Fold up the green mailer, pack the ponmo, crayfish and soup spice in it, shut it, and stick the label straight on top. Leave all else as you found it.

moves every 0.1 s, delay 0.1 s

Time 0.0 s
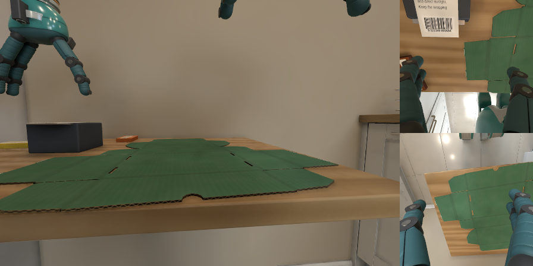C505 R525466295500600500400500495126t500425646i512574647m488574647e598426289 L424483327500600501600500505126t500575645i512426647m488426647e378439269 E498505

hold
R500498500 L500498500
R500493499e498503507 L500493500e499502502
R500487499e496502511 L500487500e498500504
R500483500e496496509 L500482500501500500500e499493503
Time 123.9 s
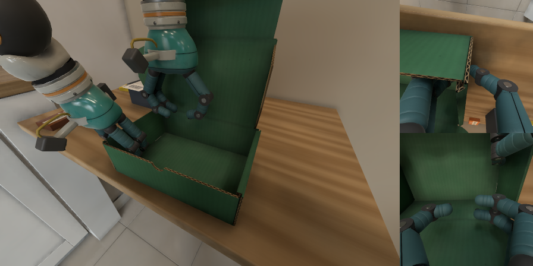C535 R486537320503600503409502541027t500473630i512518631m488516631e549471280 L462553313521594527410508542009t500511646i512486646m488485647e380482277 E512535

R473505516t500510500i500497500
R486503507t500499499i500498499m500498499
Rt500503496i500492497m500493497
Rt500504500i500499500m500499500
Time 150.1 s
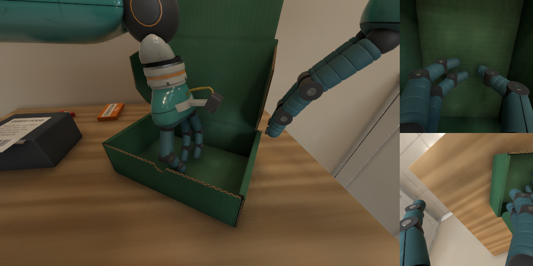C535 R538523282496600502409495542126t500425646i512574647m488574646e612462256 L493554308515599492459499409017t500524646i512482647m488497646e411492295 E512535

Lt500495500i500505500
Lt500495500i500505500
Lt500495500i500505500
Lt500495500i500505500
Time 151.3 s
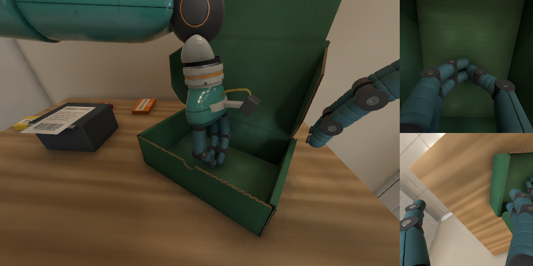C535 R550523272496600503421495561126t500425646i512574647m488574646e615462230 L511554307513599489439499421000t500507646i512496647m488497646e429492313 E525535

E569500
Lt500494497i500505498
Li500504498m500504498
hold
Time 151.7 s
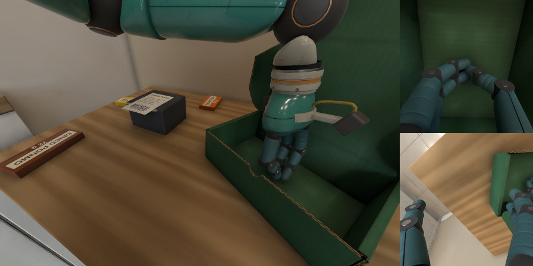C535 R561523252497600504447495584126t500425646i512574647m488574646e609462191 L537554299509599485416499446000t500506645i512498646m488498646e462492332 E545535

Lt500494497
hold
Li500505498
hold
L500487500t500500499i500498500m500498500
L500465500t500521503i500483503m500483503
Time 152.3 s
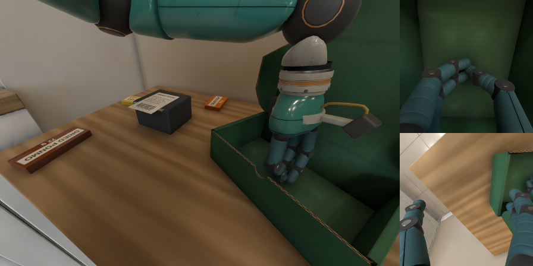C535 R562523251497600504448495585126t500425646i512574647m488574646e608462189 L538555298508599485415499447000t500506645i512498646m488498646e463492333 E546535

L498453501t500539503i500459503m500459503
L494454501500501500500t500542501i500454501m500454501
L483466503500504500500t500530498
L469482506500507500500i500481497m500481497
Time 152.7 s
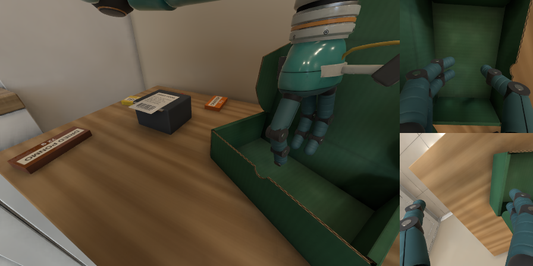C535 R562523251497600504448495585126t500425646i512574647m488574646e608462189 L536535298509598485414500449067t500544648i512459649m488459649e461481336 E546535

L457494509500509500500
L451499510499510500500e452487506
L450500509499510501500t500501500
L450501509500510501500
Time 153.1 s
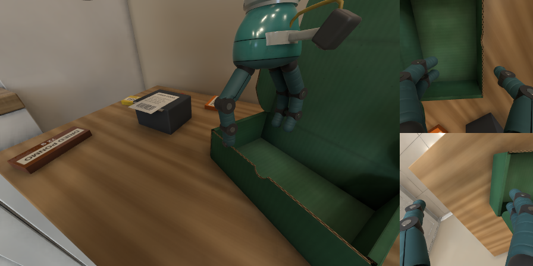C535 R562523251497600504448495585126t500425646i512574647m488574646e608462189 L520532302508598484409501459089t500553646i512447647m488447647e446477338 E546535

L450501509500510500500
L450501509499510500500
L450501509499510501500
L451501509500510501500
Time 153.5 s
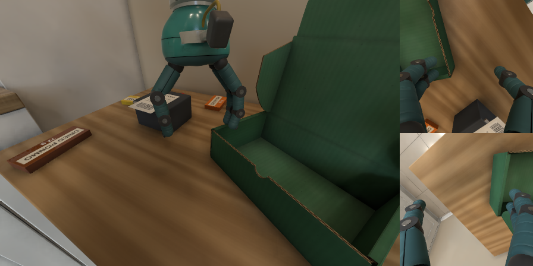C535 R562523251497600504448495585126t500425646i512574647m488574646e609462189 L497532306505598483403501474090t500554646i512447647m488447647e423469336 E546535

L451501509500510500500
L450500509500510500500
L450500509500510500500
L450501509499511500500
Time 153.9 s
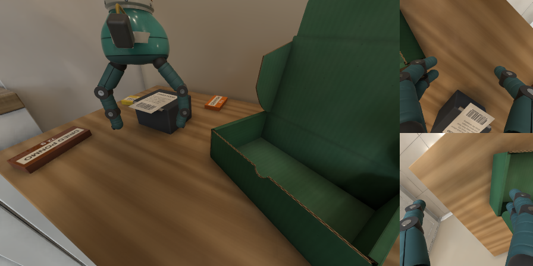C535 R562523251497600504448495585126t500425646i512574647m488574646e609462189 L472532310502599483400500491090t500554646i512447647m488447647e399447322 E546535

L451501510499511500500
L451500510500510500500
L451500510500510500500e490464467
L450501509500510500500
